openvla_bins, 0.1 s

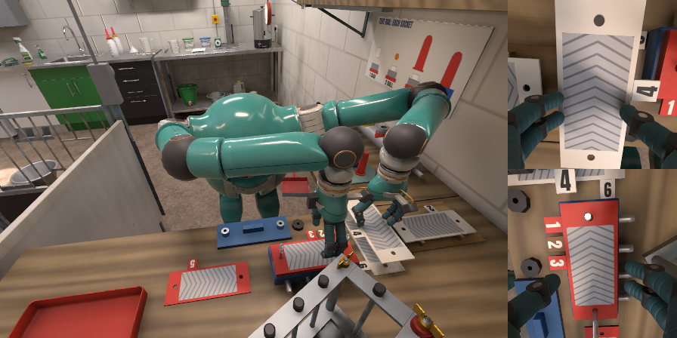R 158 152 524, 5 80 60, 12 59 -80, 68, tips 0 -43 145, 12 42 146, -12 42 147. L 315 133 595, 6 80 60, -99 13 -7, 58, tips 0 38 145, 12 -38 147, -12 -38 147. Base. Camera 552, -5 -80 -60

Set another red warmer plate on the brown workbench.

125 135 133 128 128 128 138 128 128 128 128 128 128 128 128 128 129 136 134 128 128 128 88 128 128 128 128 128 128 128 128 128 128 128 128
